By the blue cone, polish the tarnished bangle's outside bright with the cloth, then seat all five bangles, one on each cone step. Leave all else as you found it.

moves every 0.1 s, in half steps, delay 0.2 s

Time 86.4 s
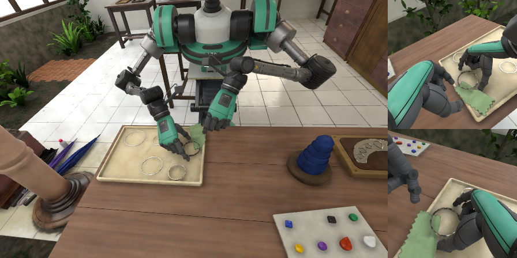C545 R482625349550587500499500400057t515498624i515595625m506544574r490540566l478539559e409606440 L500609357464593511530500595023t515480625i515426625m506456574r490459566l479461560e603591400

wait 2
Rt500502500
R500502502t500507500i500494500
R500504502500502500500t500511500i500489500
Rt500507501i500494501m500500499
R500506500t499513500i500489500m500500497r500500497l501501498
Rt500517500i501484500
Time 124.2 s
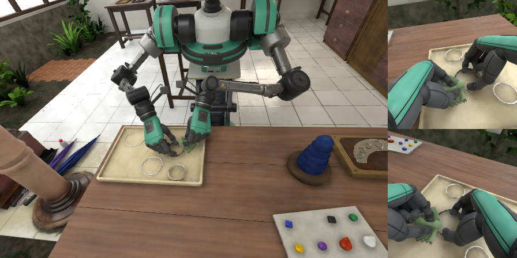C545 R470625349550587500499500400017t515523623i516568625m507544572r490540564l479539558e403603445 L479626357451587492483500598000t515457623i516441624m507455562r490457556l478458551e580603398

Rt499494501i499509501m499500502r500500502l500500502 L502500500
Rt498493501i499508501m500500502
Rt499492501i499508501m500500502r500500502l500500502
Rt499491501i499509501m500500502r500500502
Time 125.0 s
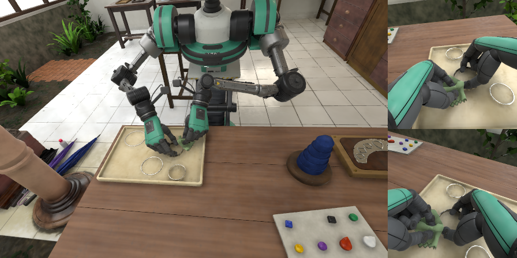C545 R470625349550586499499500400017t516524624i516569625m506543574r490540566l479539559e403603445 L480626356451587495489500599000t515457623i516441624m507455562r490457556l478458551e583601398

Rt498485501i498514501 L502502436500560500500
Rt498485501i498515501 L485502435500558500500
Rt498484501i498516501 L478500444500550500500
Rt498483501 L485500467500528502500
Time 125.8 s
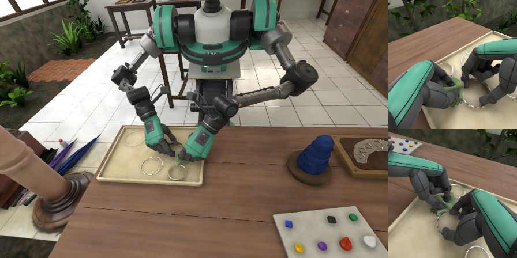C545 R470625349550587499499499400019t515523624i515570624m506543574r490540566l479539559e403603445 L479626340454586521541500591000t516457623i516441624m507455562r490457556l478458551e585592393

L503502510500488498500
Rt498479500i498521500 L509502533500466498500
Rt497478500i497522500 L512500555500446500500
Rt497477499i497523500 L505500570500438502500
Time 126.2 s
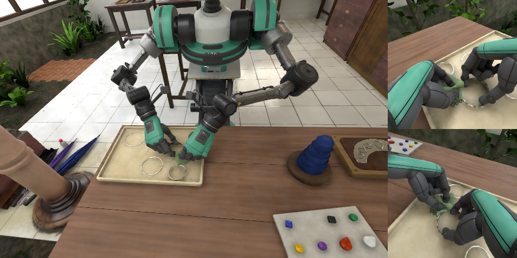C545 R470624349550586499499499400019t515523624i515570625m506543574r490540566l479539559e403603445 L480626342453587516531500595000t515457623i516441624m507455562r490457556l478458551e587594394

Rt498476499i498524500 L489500569500436502500e469532509
Ri498525500 L472500563500436502500e436528500
Rt499475500 L474500539500460500500e446518499
Ri498524500 L495502494500510498500e506496499
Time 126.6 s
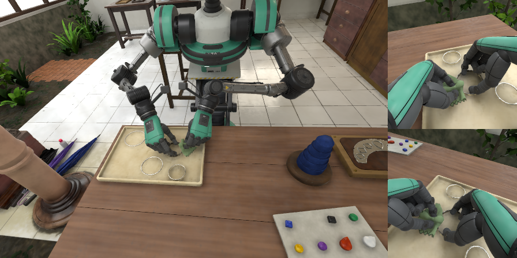C545 R470624349550587498499499400022t514521624i515572625m506543574r490540566l479539559e403603445 L479626355450587493487500599000t515457623i516441624m507455562r490457556l478458551e583600397

Rt498477500 L515504452502548498500
L515506428502564500500
L496504424502568500500
Rt497477500 L477502428500568500500
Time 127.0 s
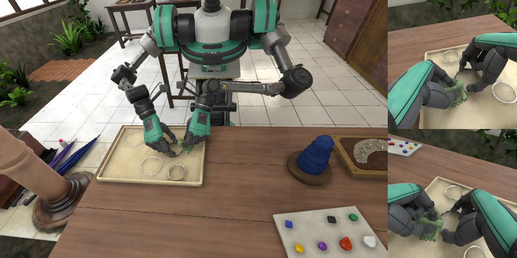C545 R470623349550587498499499400025t515520624i515576625m506543574r490540566l479539559e403603445 L480626350451587504508500600000t516458623i516442624m507455562r490457556l478458551e587597396

Rt497478500 L477502456500544502500
Ri499519499 L501502506500492502500e508498501
Rt497479499 L517502551500452500500e526518515
L513502573498436500500e512532519
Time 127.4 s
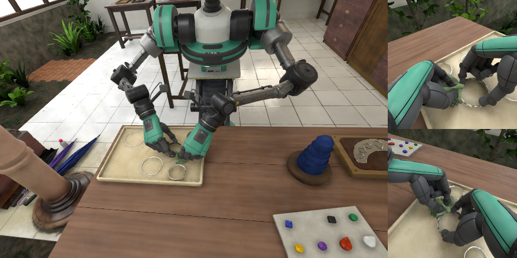C545 R470623349550586499499499400025t516519624i515575625m506543574r490540566l479539559e403603445 L479626343453587515529499596000t514457623i516441624m507455562r490457556l478458551e586592394

Ri499519500 L497500571498432502500e475538513
Rt496480500 L476500565500432502500e438536504
Rt496481500 L476498541500456502500
Rt497482500i499518500 L498500498500502500500
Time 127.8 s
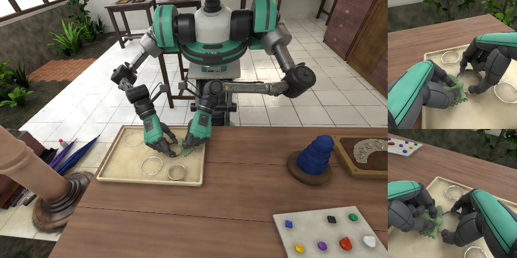C545 R470623349550587498499499400025t515519624i515576625m506543574r490540566l479539559e403603445 L479626355451587494488500599000t514457623i516441624m507455562r490457556l478458551e583599396

L518502458500540498500
Ri499517500 L519502434500558500500
Rt496482500i499516500 L503502427500562500500
L483502429500562500500
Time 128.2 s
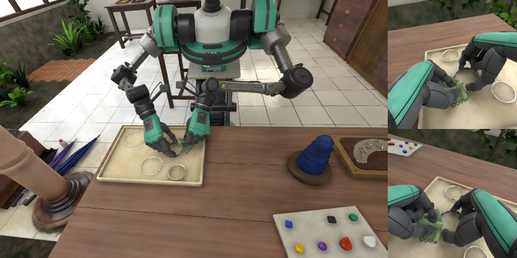C545 R470623349550587498499498400025t515520624i515576626m506543574r490540566l479539559e403603445 L480626351451587503506500600000t515458623i516442624m507455562r490457556l478458551e587596396

Rt497483500 L478502446500550502500
Rt497484500i499516500 L487502471500526502500
L493502493
Ri499516500
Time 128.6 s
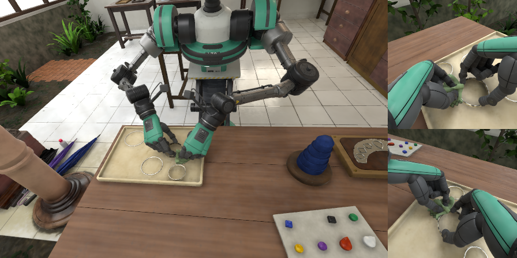C545 R470623349550586498499498400025t516519624i515575626m506543574r490540566l479539559e403603445 L478626340454587519538500592000t514457623i516441624m507455562r490457556l478458551e585591393

Rt496485500
R504518502t496486500i499515499 L504502498500498500500e506494499
R502510502 L514500497500494500500
R500506502t496487500 L524496500500488500500
R498504502i499514500 L531496505500484500500
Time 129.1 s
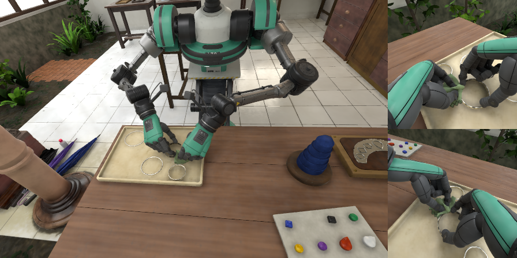C545 R470623349550586498499498400025t516519623i515576625m506543574r490540566l479539559e403603445 L478625340454587519538500593000t514458623i516441624m507455562r490457556l478458551e586590393

R496506502502498500500t497488500i499512500 L532496515500480500500
R496508500500494500500t499496501i500500501 L523498530500476500500
R494502499500484500500t502508501i501488500 L514500543500472500500
R496502498500468500500t503510501i501487500 L509500551500468500500
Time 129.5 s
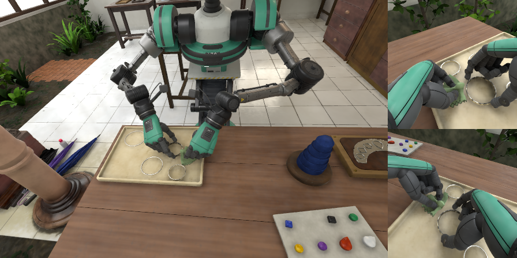C545 R470624349550586500501500400042t512508624i514588625m506543574r490540566l479539559e403602445 L484625343451586512524500597000t514457623i516441624m507455562r490457556l478458551e592592395

R498504498502450500500t502511500i501488499 L501500552500468500500e497516506
R500508496502436502500t500510500i500490500 L493500551502466500500e484516502
R504510496502424500500t499508499i500492499 L487502548502468500500e470518497
R506510497502416500500t498509499i500491499 L482502542500470500500e462520498
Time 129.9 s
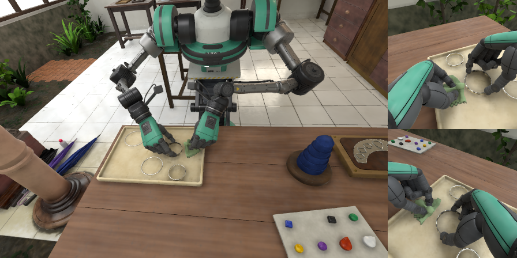C545 R469623349548587513526500403030t517515625i515578625m506543574r490540566l479539559e405601440 L485624352450586501504501600000t514457623i516441624m507455562r490457556l478458551e592596397

R508512499502414500500 L481502532500472498500
R508510501502418502500t498510499i501490499 L481500526502476498500
R508510503502424502500t497511499 L484502518502484500500
R506510503502436502500t497512498i501489499 L491500509
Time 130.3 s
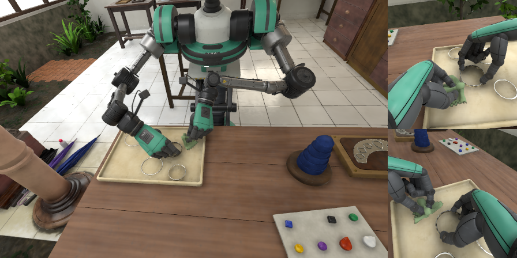C545 R469623349534587536574499433030t517515625i515578625m506543574r490540566l479539559e416598423 L482624359451587491482500598000t514457623i516441624m507455562r490457556l478458551e584599397

R504510504502454502500t496512498 L498500500500498500500
R502510504502476502500t496513498i501487499
Rt496514498
Ri501486499
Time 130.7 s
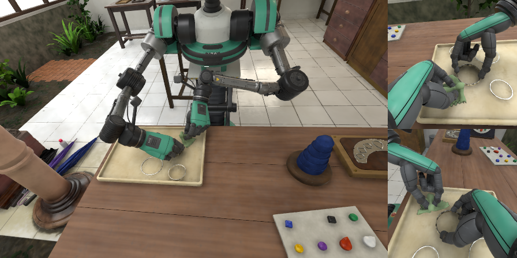C545 R470624349517587547594499467030t516516625i515578626m506543574r490540566l479539559e425592413 L480625361451587489477500597000t514457623i516441624m507455562r490457556l478458551e581600397

Rt496515497i501485498
R498506502t496510498i501489498
R498500502
R498492500500500502500
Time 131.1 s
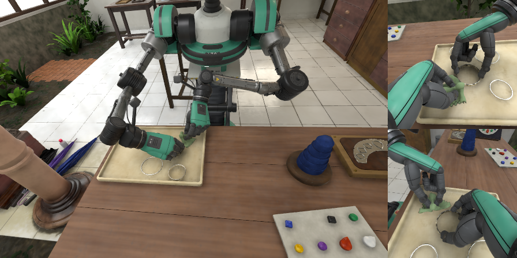C545 R469623350517587547595499468030t516516625i515578626m506543574r490540566l479539559e425592413 L480625361451587489477500597000t514457623i516441624m507455562r490457556l478458551e581600397

R498486500500504502500
R498486500500516500500
R496492500500538500500
R494498499500558500500t502510498
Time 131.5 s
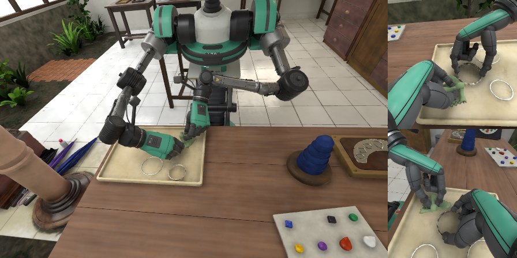C545 R469621350518587547593500464030t511516624i515578626m506543574r490540566l479539559e423593414 L480625361451587489477500597000t514457623i516441624m507455562r490457556l478458551e581600397

R492500501498574500500t503510499
R494500505498586500500
R495500507500596500500t503510499e429516598
R497500508500598500500t503510499
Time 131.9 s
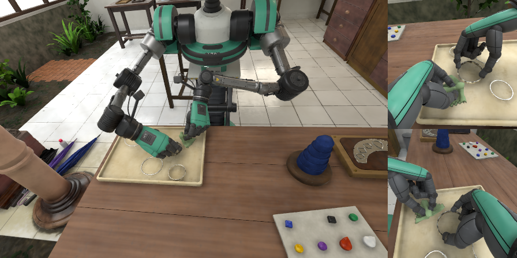C545 R468621349538587532564500423030t513515624i515578625m506543574r490540566l479539559e411599429 L480625361451587489477500597000t514457623i516441624m507455562r490457556l478458551e581600397

R499500508498594500500
R503498506498584498500
R505496506498570498500
R502498504500552498500
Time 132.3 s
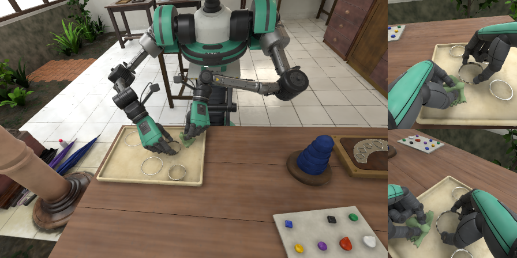C545 R468622350549587505510500401031t515515624i515578625m506543574r490540566l479539559e401600445 L480625361451587489477500597000t514457623i516441624m507455562r490457556l478458551e581600397

R500498500500528500500
R500498498500508500500i501491499
R500500500t501511499
hold
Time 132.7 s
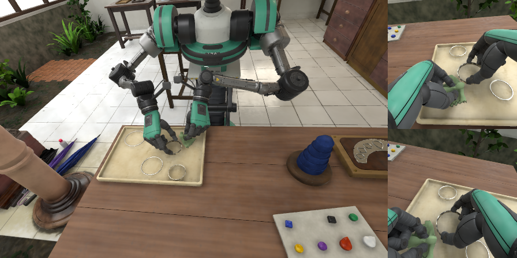C545 R469621349549587489480499402031t515515624i515578625m506543574r490540566l479539559e402601446 L480625361451587489477500597000t514457623i516441624m507455562r490457556l478458551e581600397

hold
R500500500500496500500
R504500498500476500500
R507500493502452500500
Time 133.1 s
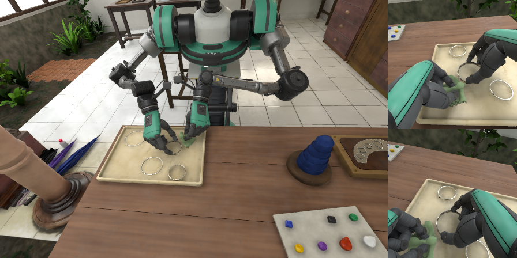C545 R469621350549587490480500402030t515515624i515578625m506543574r490540566l479539559e401601446 L480625361451587489477500597000t514457623i516441624m507455562r490457556l478458551e581600397

R507502491502430500500
R503504494502416500500
R503502494500406498500t501510499
R506500495500400498500i500491498
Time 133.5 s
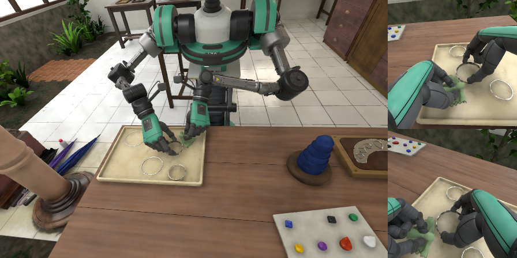C545 R470622349549587510518501402030t515515624i515578626m506543574r490540566l479539559e403599440 L480625361451587489477500597000t514457623i516441624m507455562r490457556l478458551e581600397

R508502497500402498500
R506502497500408498500
R504504500500420500500i501491499
R504502500498436500500
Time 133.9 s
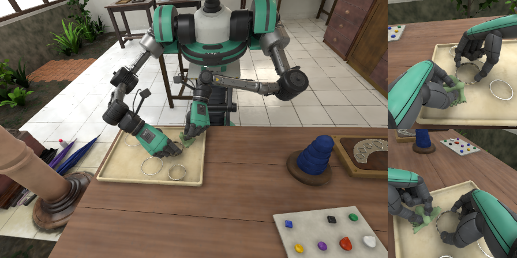C545 R470623349530586541581500442030t515515624i514578625m506543574r490540566l479539559e416596421 L480625361451587489477500597000t514457623i516441624m507455562r490457556l478458551e581600397

R502502500498464500500
R500500500500486502500
R496500502500498502500
hold
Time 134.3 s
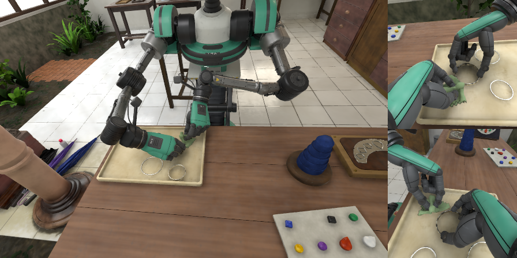C545 R470623349516587547595500469030t515516625i515578625m506543574r490540566l479539559e425591412 L480625361451587489477500597000t514457623i516441624m507455562r490457556l478458551e581600397

R500500500
hold
Rt500509498
Ri502491500
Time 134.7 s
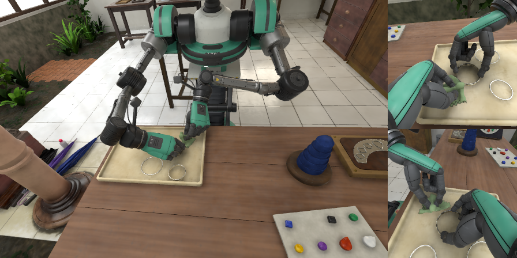C545 R470623349516587547595500468030t515516625i515578625m506543574r490540566l479539559e425591412 L480625361451587489477500597000t514457623i516441624m507455562r490457556l478458551e581600397

Rt500503499i502496500
Ri501497500
Rt500501500i500498500
Rt500501500i500499500
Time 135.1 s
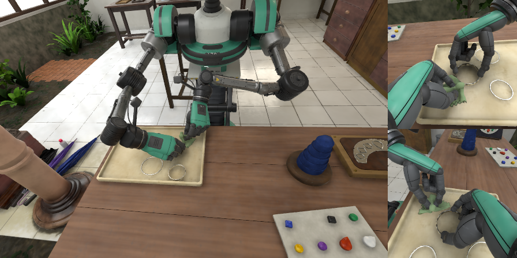C545 R470623349516587547595500468030t515516624i516578626m506543574r490540566l479539559e425591412 L480625361451587489477500597000t514457623i516441624m507455562r490457556l478458551e581600397

Rt500499500i499500500
Rt500499500
Rt500498501i499502500
Rt500496501
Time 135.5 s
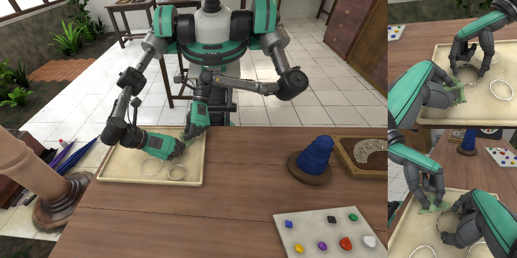C545 R470623349516587547595500468031t515515624i515579626m506543574r490540566l479539559e425591412 L480625361451587489477500597000t514457623i516441624m507455562r490457556l478458551e581600397

Ri500503500
Rt500498500i500503500
hold
Ri500502500
R500498500
hold
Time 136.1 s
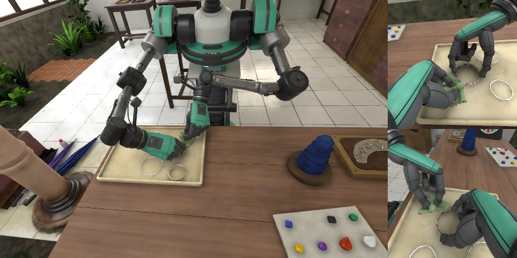C545 R470623349516587547595500468038t515511625i515583626m506543574r490540566l479539559e425591412 L480625361451587489477500597000t514457623i516441624m507455562r490457556l478458551e581600397

R500496500
R500496500
R500496500
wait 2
R500498500
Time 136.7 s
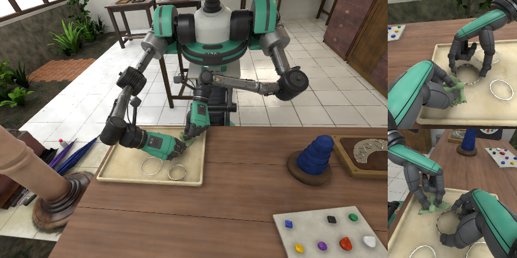C545 R470623349516587547595500468038t515511625i515583626m506543574r490540566l479539559e425591412 L480625361451587489477500597000t514457623i516441624m507455562r490457556l478458551e581600397

R498494498500504500500t500506500i500494500 L502500496500502500500
R498490496500510500500t500511500i500489500 L501502490500504500500
R496490498500524500500t500511500i500488500 L503502488500506500500
R496494500500538500500t500500499i500498500 L505500491500506500500
R494498503500554500500t501509498i501490498m500500499r500500499l500500499 L507498493498508500500
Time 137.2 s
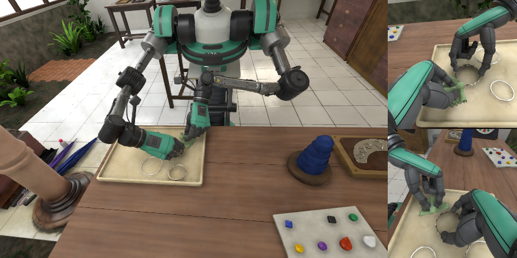C545 R470621348520587546592500461024t515520625i515574626m506543574r490540566l479539559e423592414 L480625359451587490480500598000t514457623i516441624m507455562r490457556l478458551e582600397

R494500503498564500500t500501500i500496500m500500501r499500500l500500501 L507498493498508500500
R494502505498572500500t500503500m500500501 L507498491500510500500
R496500504500576500500t500502500i500498500l500500501e440514578 L509500489500510500500
R498498504500574498500t501515497i502485496m500500497r500501498l500500498 L509500487500510500500
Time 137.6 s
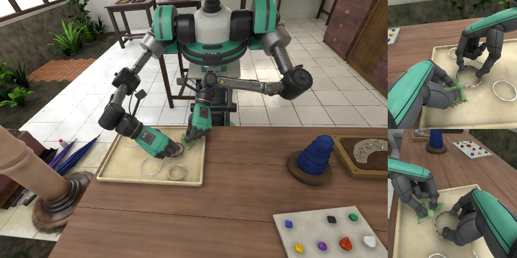C545 R469621348537587533567500425018t515523624i515569626m506543574r490540566l479539560e411598428 L482625358450587493486500599000t514457623i516441624m507455562r490457556l478458551e586599397

R499498506500568498500t499500500i500499499m500501500r501500500l500500499 L507500489500510500500
R501498506500560500500t499497501i499505501m500500501 L507498487500510500500
R500498504500548500500r500500501 L507500487500510500500
R500502502500528500500 L505500487500508500500
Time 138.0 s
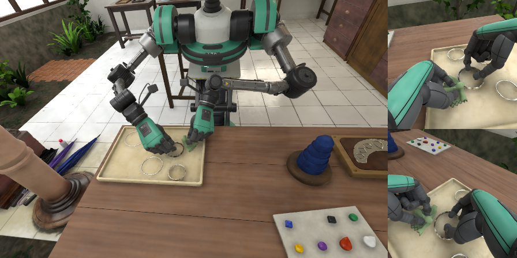C545 R469621349548587512523500403012t515527624i516565624m506544574r490540566l478539559e402598440 L483625355450587496493500600000t514457623i516441624m507455562r490457556l478458551e589598397

R500506500 L505500489500508500500
R500510500 L503500490500508500500
R500514500 L503500490500508500500
R500516500 L501498492500506500500e506488497
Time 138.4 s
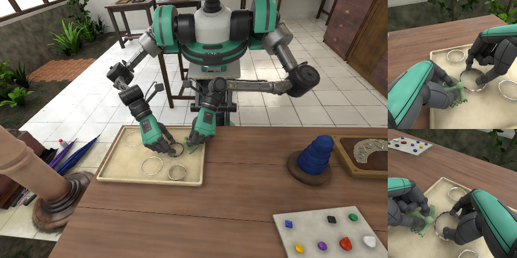C545 R469622349550587506511500401016t515525624i515568625m506543575r490540566l478539559e401598443 L484625353450587499499500600000t514457623i516441624m507455562r490457556l478458551e591597397

R500516500 L501498494500504500500
hold
L502502500500502500500
hold
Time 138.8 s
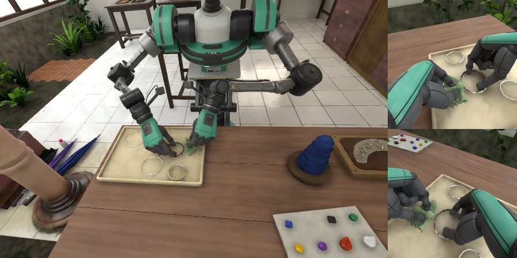C545 R469625349550587506511500401016t515525624i515568625m506543575r490540566l478539559e402599443 L484625352450587501502500600000t514457623i516441624m507455562r490457556l478458551e592595397

hold
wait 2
R512500503 L496502496
R521502504 L489504493500502500500
R516504502t500499500 L485502493500506500500
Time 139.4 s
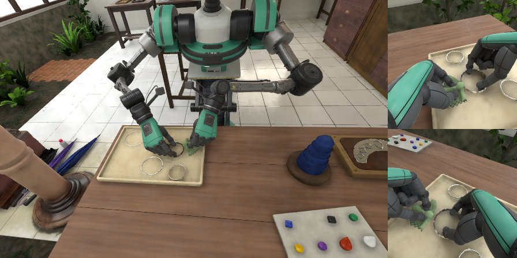C545 R470625349550587506511500401016t515525624i515568625m506543575r490540566l478539559e402599443 L484625351450587501503500600000t515457623i516441624m507455562r490457556l478458551e592595397

R506506501 L485500491500506500500
L489500487500510500500
L490500481500516500500
R502506500 L489500467500528500500
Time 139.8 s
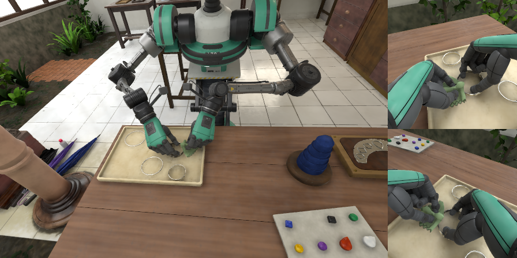C545 R472625349550587506512500401015t515525624i515568625m506543575r490540566l478539559e403600442 L482626350450587503506500600000t515457623i516441624m507455562r490457556l478458551e589595396

L483502453500538500500
Ri499503501 L477502452500544500500
Rt500498501i499504501 L476502464500536500500
L494502503500500500500
